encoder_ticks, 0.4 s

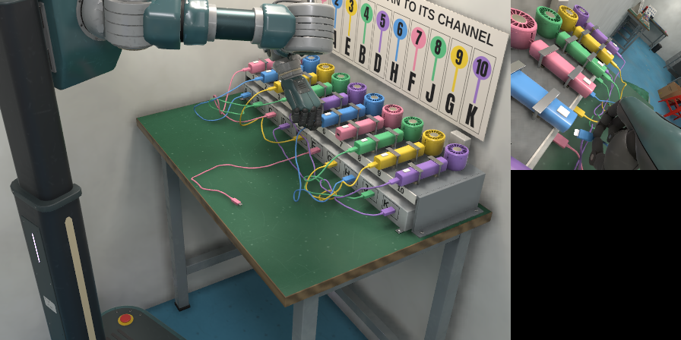R joints 84 46 -113 96 -110 96 -18, 488 -282 114, 2 3 -100, -30 -95 -4, 0, tips 15 41 107, 19 54 108, 7 45 63, -11 43 55, -22 42 50. Torso joints 794. Base. Camera -645 -1069 892, 64 54 -55, 65 -76 0
3001,2569,766,3137,797,3146,1849,0,15,41,107,19,54,108,7,45,63,-11,43,55,-22,42,50,794,0,0,2048

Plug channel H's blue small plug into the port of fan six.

2989,2564,797,3079,881,3161,1844,0,19,51,101,21,44,102,7,45,63,-11,43,55,-21,42,51,794,0,0,2048
